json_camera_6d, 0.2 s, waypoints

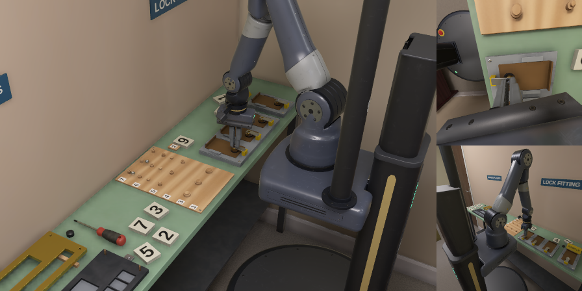R 54 -10 1722, -1 83 56, -96 -17 23, 6. Base. Camera 1008, 2 -82 -57
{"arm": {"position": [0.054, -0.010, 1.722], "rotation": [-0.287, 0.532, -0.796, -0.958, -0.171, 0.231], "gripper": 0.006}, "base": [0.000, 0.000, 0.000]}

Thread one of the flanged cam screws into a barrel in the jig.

{"arm": {"position": [0.054, -0.009, 1.724], "rotation": [-0.919, 0.213, -0.331, -0.393, -0.520, 0.758], "gripper": 0.000}, "base": [0.000, 0.000, 0.000]}
